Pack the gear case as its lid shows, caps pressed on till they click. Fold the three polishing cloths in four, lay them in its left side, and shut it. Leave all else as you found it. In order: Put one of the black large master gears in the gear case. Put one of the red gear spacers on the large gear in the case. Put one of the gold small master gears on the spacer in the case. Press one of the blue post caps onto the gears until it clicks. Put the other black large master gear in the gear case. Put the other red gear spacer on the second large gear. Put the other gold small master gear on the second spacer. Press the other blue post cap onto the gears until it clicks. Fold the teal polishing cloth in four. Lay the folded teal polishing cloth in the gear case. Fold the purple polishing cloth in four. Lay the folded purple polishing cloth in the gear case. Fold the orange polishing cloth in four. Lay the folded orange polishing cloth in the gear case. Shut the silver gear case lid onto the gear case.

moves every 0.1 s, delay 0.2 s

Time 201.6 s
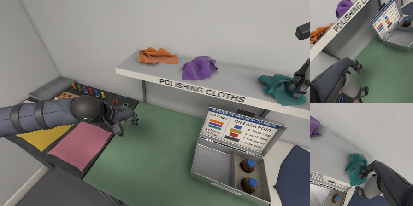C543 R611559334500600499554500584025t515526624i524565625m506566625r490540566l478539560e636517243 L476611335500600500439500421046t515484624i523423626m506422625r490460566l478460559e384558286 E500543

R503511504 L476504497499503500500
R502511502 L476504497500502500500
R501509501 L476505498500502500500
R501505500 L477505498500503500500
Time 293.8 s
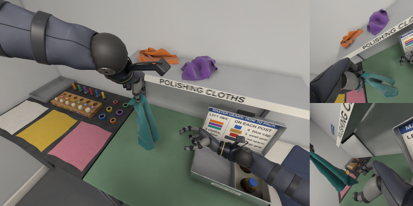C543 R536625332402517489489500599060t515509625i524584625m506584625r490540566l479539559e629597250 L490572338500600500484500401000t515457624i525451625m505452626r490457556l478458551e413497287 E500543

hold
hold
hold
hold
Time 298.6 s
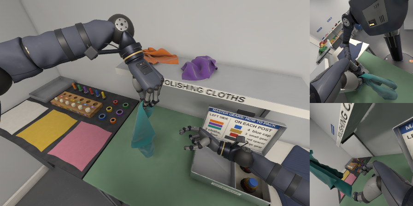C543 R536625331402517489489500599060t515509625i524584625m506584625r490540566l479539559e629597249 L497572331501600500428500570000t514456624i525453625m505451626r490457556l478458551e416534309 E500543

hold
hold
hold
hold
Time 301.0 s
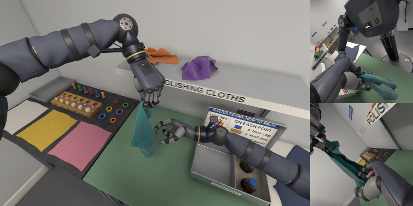C543 R508609325412518457456500590034t515522624i523571625m506572626r490540566l478539560e620598270 L497572330500600500434500575000t514456624i525453625m505451626r490457556l478458551e419534310 E500543

R497500494
R497501494
R497501495
R497500495
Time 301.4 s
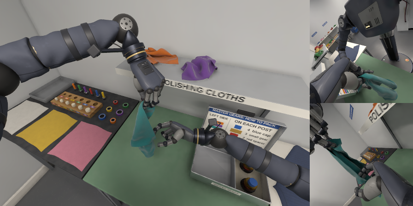C543 R506609322412518457456500590034t515522624i523571625m506572626r490540566l478539560e620598270 L497572330500600500434500575000t514456624i525453625m505451626r490457556l478458551e419534310 E500543

R496500495
R496500495
R495500495
R496500496
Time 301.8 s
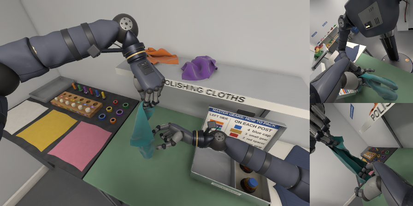C543 R505609320412518457456500590034t515522624i523571625m506572626r490540566l478539560e620598269 L497572330500600500434500575000t514456624i525453625m505451626r490457556l478458551e419534310 E500543

R497500497
R499500499
hold
hold
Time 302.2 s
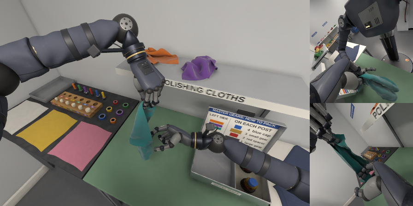C543 R503610318412518457456500590034t515522624i523571625m506572626r490540566l478539560e620599269 L497572330500600500434500575000t514456624i525453625m505451626r490457556l478458551e419534310 E500543

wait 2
R496500499500502500500
R493500497500503500500
R492500497500504500500
R491501497500504500500
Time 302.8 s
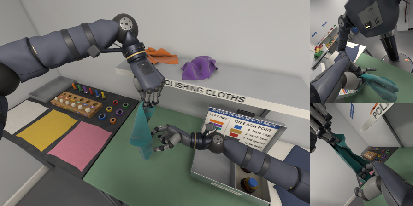C543 R503610318411518457456500590034t515522624i523571625m506572626r490540566l478539560e620598270 L497572330500600500434500575000t514456624i525453625m505451626r490457556l478458551e419534310 E500543

R491500497500504500500
R491500497500505500500
R492500498500504500500
R494500498500503500500
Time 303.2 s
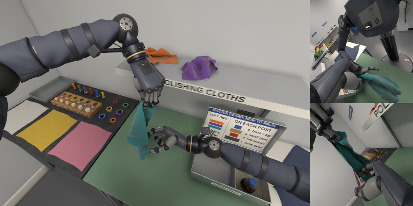C543 R499610317409517463462500593034t515522624i523571625m506572626r490540566l478539560e620597272 L497572330500600500434500575000t514456624i525453625m505451626r490457556l478458551e419534310 E500543

R497500498
R499500499500501500500
hold
hold
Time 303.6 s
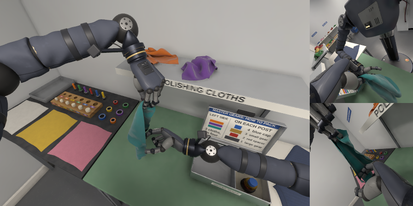C543 R496610316407517467467500594034t515522624i523571625m506572626r490540566l478539560e620594275 L497572330500600500434500575000t514456624i525453625m505451626r490457556l478458551e419534310 E500543

hold
hold
L500500500500497500500
L500500501500494500500e495496497
L499500502500491500500
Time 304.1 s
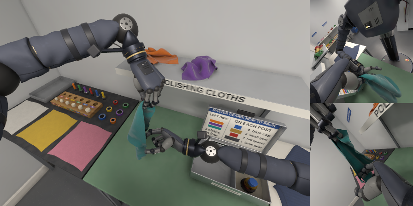C543 R496610316407517468467500594034t515522624i523571625m506572626r490540566l478539560e620593276 L497572330500600500434500575000t514456624i525453625m505451626r490457556l478458551e419534310 E500543

L498499502500489500500
L499500502500488500500
L499500503500487499500
L499500503500486499500
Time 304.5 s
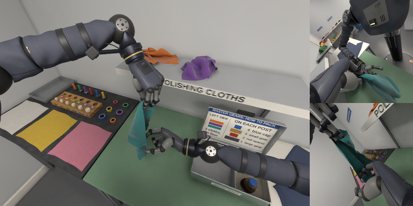C543 R496610316407517468467500594034t515522624i523571625m506572626r490540566l478539560e620593276 L497572331500600500425500566000t514456624i525453625m505451626r490457556l478458551e416533309 E500543

L499499503501486500500e489494493
L499499502501487500500
L499500502500488500500
L499500502500490500500
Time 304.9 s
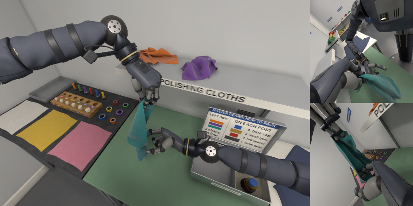C543 R496610316407517468467500594034t515522624i523571625m506572626r490540566l478539560e620593276 L497572333500600500413500549000t514456624i525452625m505451626r490457556l478458551e411532306 E500543

L499500502500491500500
L499500502500491500500
L500500501500492500500
L500500501500494500500
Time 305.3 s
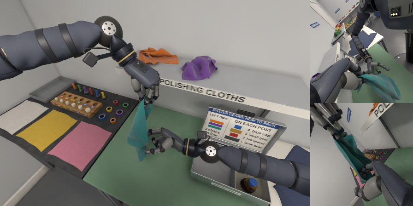C543 R496610316407517468467500594034t515522624i523571625m506572626r490540566l478539560e620593276 L496572334500600500406500534000t514456624i525452625m505451626r490457556l478458551e408531304 E500543

L500499501500495500500
hold
L499500500500499500500
hold
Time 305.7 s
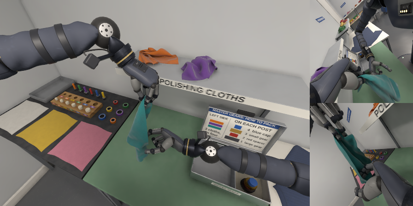C543 R496610316407517468467500594034t515522624i523571625m506572626r490540566l478539560e620593276 L496572334500600500403500526000t514456624i525452625m505451626r490457556l478458551e406530303 E500543

hold
hold
hold
hold
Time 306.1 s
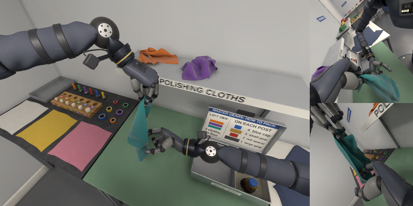C543 R496610316407517468467500594034t515522624i523571625m506572626r490540566l478539560e620593276 L496572334500600500403500524000t514456624i525452625m505451626r490457556l478458551e406530303 E500543

R499500501t500502500i500498500m500496499
R498499502t500504500i500496500m500494499
R498499502m500494500
R498500503t500503500i500496500m500495500
R498500503t500503500i500497500m500495500
R499499502i500496501m500495500
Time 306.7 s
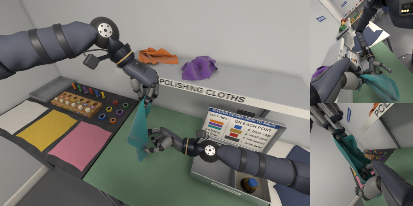C543 R495610317407517468467500594028t515525624i523568625m506568625r490540566l478539560e620593277 L496572334500600500403500524000t514456624i525452625m505451626r490457556l478458551e406530303 E500543

R499499502t500503500i500496500m500495500
R498500502t500503500i500495500m500495500
Rt499503501i500494500m500495500
Rt499503500m500495500
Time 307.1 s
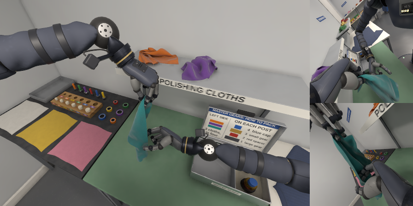C543 R495610318407517468467500594019t516528624i523563626m506561625r490540566l478539560e619593278 L496572334500600500403500524000t514456624i525452625m505451626r490457556l478458551e406530303 E500543

Rt500504500i500495500m500495500
Rt500506500i500494500m500495500
Ri500494500m500495500
Rt500505500i500494500m500495500
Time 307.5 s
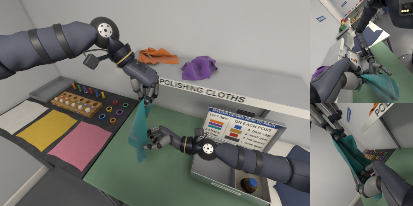C543 R494610318407517468467500594009t515532624i523557626m506554625r490540566l478539560e619593278 L496572334500600500403500524000t514456624i525452625m505451626r490457556l478458551e406530303 E500543

Rt500505500i500494499m500495500
Rt500506500i500495499
Rt500507500i500496499
Rt500508499
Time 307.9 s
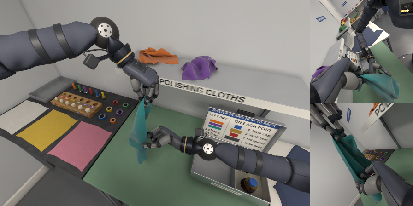C543 R494610318407517468467500594000t515537625i524550626m507550626r490540566l478539560e619593278 L496572334500600500403500524000t514456624i525452625m505451626r490457556l478458551e406530303 E500543

Rt501515495i498494498m499492496r500500499l501500499
Rt502525489i496489495m498487492r500500497l501500497
Rt503533484i494485493m497483489
Rr500500497l501500497
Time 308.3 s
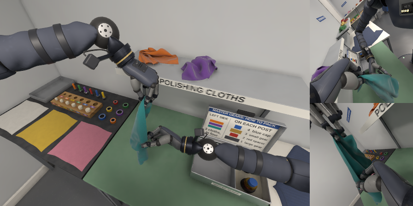C543 R494610318407517468467500594000t515538626i525549625m507550627r490540566l478539560e619593278 L496572334500600500403500524000t514456624i525452625m505451626r490457556l478458551e406530303 E500543

Rm498485491r500500497l501500497
Rr500500497
Rr500500497l500500498
Rr500500497l500500498
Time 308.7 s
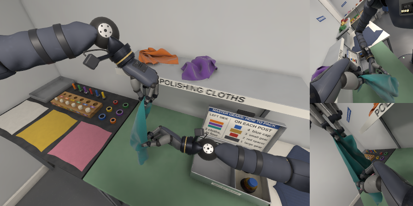C543 R494610318407517468467500594000t516541625i525548625m506548626r490540562l479539556e619593278 L496572334500600500403500524000t514456624i525452625m505451626r490457556l478458551e406530303 E500543

Rl500500498
Rr500501498l500501498
Rr500501498
Rl500501499
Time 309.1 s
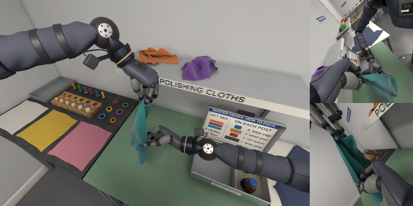C543 R494610318407517468467500594000t516541625i525548625m506548626r490539559l479539553e619593278 L496572334500600500403500524000t514456624i525452625m505451626r490457556l478458551e406530303 E500543

Rr500501499l500501499
hold
Rr499502499l500501499
hold
hold
Rr500501499
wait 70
R503500502501498499500 L499500499500498500500e498495497
R507502504501495498500 L497500499500496500500
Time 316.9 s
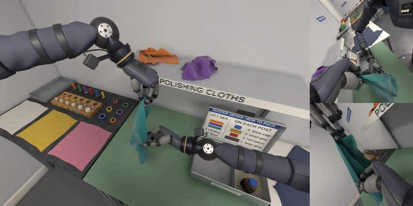C543 R494610318407517468467500594000t516541625i525548625m506547625r490543556l478541551e619593278 L496572334500600500403500524000t514456624i525452625m505451626r490457556l478458551e406530303 E500543

R510503506501493497500 L495501499500494500500
R512503507502492497500 L494502499500492500500
R514503508503490496500e499502500 L492502499500491500500
R515503508503488495500 L491503498500490500500
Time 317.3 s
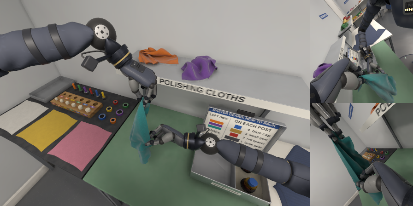C543 R498611320411521461460500591000t516541625i525548625m506547625r490543556l478541551e618596275 L495572334500600500402500517000t515456624i525452625m505451626r490457556l478458551e404529301 E500543

R515501509503488495500 L491504498500489500500
R513501507503488494500 L491504497500489500500
R512499505505491492500 L491504497500489500500
R512498504507495490500 L491505497500489500500
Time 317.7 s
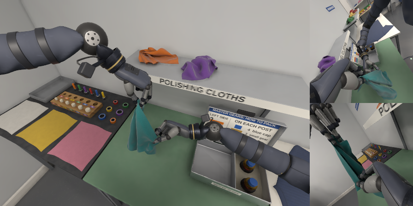C543 R505612323420529447445499583000t516541625i525548625m506547625r490543556l478541551e618596277 L491574333500600500400500502000t515456624i525451625m505451626r490457556l478458551e399528297 E500543

R511497503508497489500 L491505496500489500500
R511497503509497489500 L490506496500489500500e489495488
R510497503509497490500 L490507496500490500500e489495488
R509496503509497490500 L490508495500490500500
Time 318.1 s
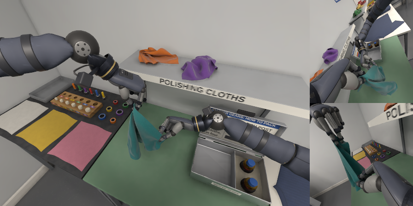C543 R510611325430546445438500578000t516542625i526548625m506547625r490543556l478541551e619590281 L487576332500600500401500485000t515456624i525451625m505451626r490457556l478458551e394527293 E500543

R508496502509497489500 L491508495500489500500
R507495501509497489500 L492508495500489500500
R506495500509497489500 L492509495500490500500
R507496499509497489500t502529486 L493510494499490500500
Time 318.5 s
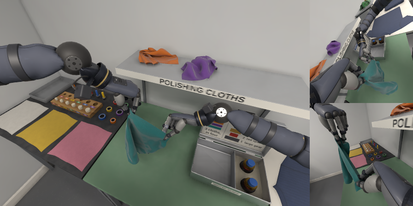C543 R514611326442564450434499575000t516542624i526548625m506547625r490543556l478541551e621583283 L483580330500600501405500469000t515456624i525451625m505452626r490457556l478458551e390526288 E500543

R506496498508498489500 L493510494499490500500
R505496497508498489500 L494510494499491501500
R504496496508498489500 L494511494499492502500e499495496
R504497495507499488500 L494511494499492502500e500494496
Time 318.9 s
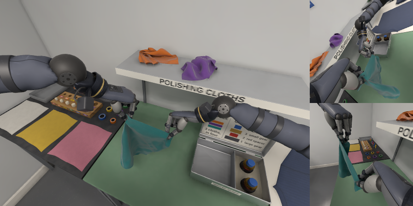C543 R517609326455578457432501573000t516542624i526549625m506547625r490543556l478541551e623577285 L480585327500600500411499455000t515456624i525451625m505452626r490457556l478458551e387526284 E500543

R504497495507499488500 L495512494498492502500
R504496495507499488500 L495513494498492502500
R503496495507499488500e497488508 L495513493498492503500
R502497495507499488500e496487509 L495513493498493503500
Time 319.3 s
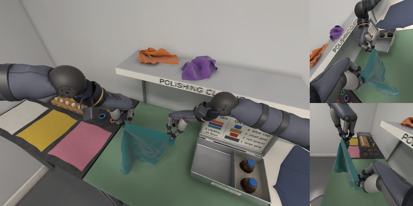C543 R519608325469588465431504572000t517542624i526549625m506547625r490543556l478541551e623572288 L478590325497600497416496445000t515456624i525450625m505452625r490457556l478458551e386524283 E500543

R503497494508499488500 L495514493498493502500
R503497494507499489500 L495514494499493502500
R502497494506498490500 L496514494499493502500
R501497494506498491500 L497512494499494502500
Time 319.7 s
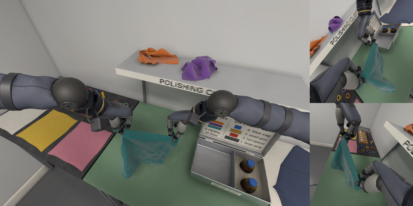C543 R521607323488596477431509572000t517543624i526549626m506546625r490543556l478541551e621567291 L475597322494600494425491435000t516455624i526450626m505452625r490457556l478458551e387525283 E500543

R501499494505499491500 L497511495499495501500
R501499494504499492500 L497511496499495501500
R500498495504499494500 L497510496499496502500
R500498496503500495500 L497508496499497502500
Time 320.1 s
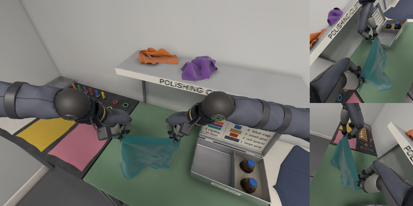C543 R522606320501599485432512572000t517543624i526550626m506546625r490543556l478541551e618564295 L474602319493599492431489428000t516455624i526450626m505452625r490457556l478458551e387526284 E500543

R501499496502500496500 L498506497499498501500
R501500497502499496500 L498505498499498500500
L498503498
hold
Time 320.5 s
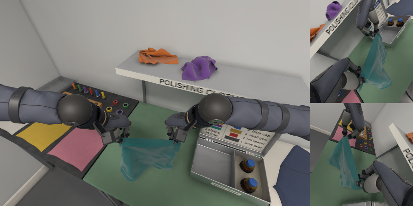C543 R522606319508599489433513573000t517543624i526550626m506546625r490543556l478541551e616563297 L474605318491599490435487425000t516455624i526450626m505452625r490457556l478458551e388527286 E500543

R501500499
hold
hold
hold
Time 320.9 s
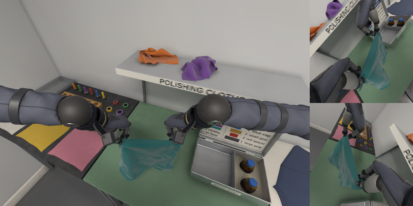C543 R522606319510599490432514572000t517543624i526550626m506546625r490543556l478541551e615562298 L473606318492599490435487425000t516455624i526449626m505452625r490457556l478458551e387528286 E500543

hold
hold
hold
hold
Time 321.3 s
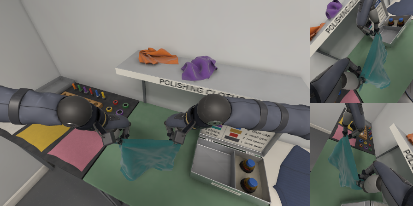C543 R522605319510599490432514572000t517543624i526550626m506546625r490543556l478541551e615562298 L473606318492599490435487425000t516455624i526449626m505452625r490457556l478458551e387528286 E500543

hold
hold
hold
hold
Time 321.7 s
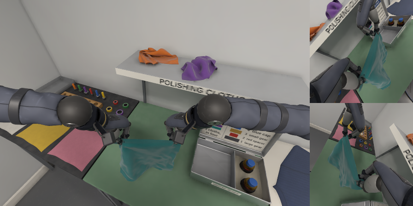C543 R522605319510599490432514572000t517543624i526550626m506546625r490543556l478541551e615562298 L473606318491599490435487425000t516455624i526449626m505452625r490457556l478458551e387528286 E500543

hold
R500508502 L500507502502501502500
R500515505499501500500 L500514505503501504500e509501510
R499520508499502500500 L500519508504501506500
R499521511500502500500 L500521511505501506500
R499521513501502501500 L500521513505501505500
